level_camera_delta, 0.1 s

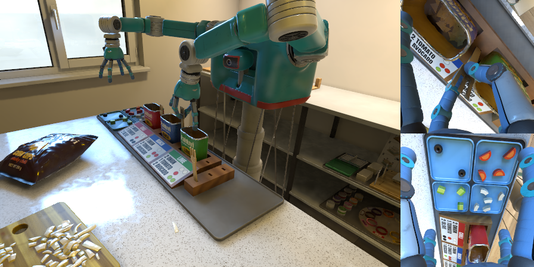R -369 255 1136, 0 100 0, 100 0 -8, 126, tips 0 -73 123, 72 0 123, 0 72 123, -72 0 123. L -54 304 793, -18 97 18, 80 4 59, 0, tips 0 5 122, 76 0 122, 0 -8 122, -76 0 122. Base. Camera 449, 1 42 91, 100 -2 0

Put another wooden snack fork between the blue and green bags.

R500500500 L500506499t500489493i501500500m500515490r500500500 B500500500
